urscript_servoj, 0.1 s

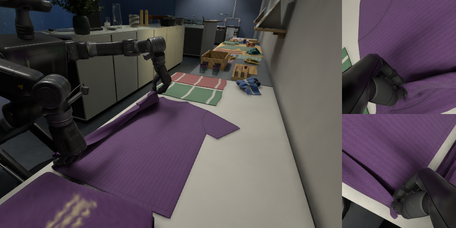R joints -43 139 39 89 118 -66 31, 505 -288 847, -59 0 -81, 81 -1 -59, 0, tips 15 38 125, 22 51 126, 4 50 125, -12 47 122, -28 49 109. L joints 105 35 -81 76 83 -92 40, 593 196 898, -43 1 -90, -90 1 43, 0, tips 14 -36 125, 22 -48 125, 4 -47 125, -12 -47 122, -28 -49 109. Torso joints 169. Base. Camera 949 -618 1249, -28 84 -47, 94 34 5
servoj([-0.7577, 2.4267, 0.6732, 1.5606, 2.0593, -1.1560, 0.5449]) # right
rq_move(255) # right
set_thumb([0.015, 0.038, 0.125]) # right
set_index([0.022, 0.051, 0.126]) # right
set_middle([0.004, 0.050, 0.125]) # right
set_ring([-0.012, 0.047, 0.122]) # right
set_little([-0.028, 0.049, 0.109]) # right
servoj([1.8245, 0.6036, -1.4192, 1.3221, 1.4427, -1.6117, 0.6948]) # left
rq_move(255) # left
set_thumb([0.014, -0.036, 0.125]) # left
set_index([0.022, -0.048, 0.125]) # left
set_middle([0.004, -0.047, 0.125]) # left
set_ring([-0.012, -0.047, 0.122]) # left
set_little([-0.028, -0.049, 0.109]) # left
set_torso([0.169])
set_base([0.000, 0.000, 0.0000])

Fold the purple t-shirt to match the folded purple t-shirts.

servoj([-0.7816, 2.4401, 0.6807, 1.5265, 2.0742, -1.1674, 0.5252]) # right
set_thumb([0.020, 0.075, 0.105]) # right
set_index([0.018, 0.029, 0.116]) # right
set_middle([0.005, 0.040, 0.120]) # right
servoj([1.7960, 0.5662, -1.4269, 1.2425, 1.4175, -1.5723, 0.6536]) # left
set_thumb([0.019, -0.073, 0.106]) # left
set_index([0.018, -0.028, 0.115]) # left
set_middle([0.005, -0.037, 0.119]) # left
set_little([-0.028, -0.048, 0.109]) # left
